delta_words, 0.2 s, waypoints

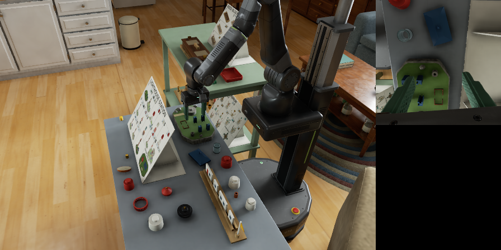R 25 795 1038, 0 100 0, -92 0 -39, 69. Base. Camera 1739, 0 63 77, 100 1 0

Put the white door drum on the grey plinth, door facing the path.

R right 3 up 5 near 55 tipnear 1 ccw 1 B500500500
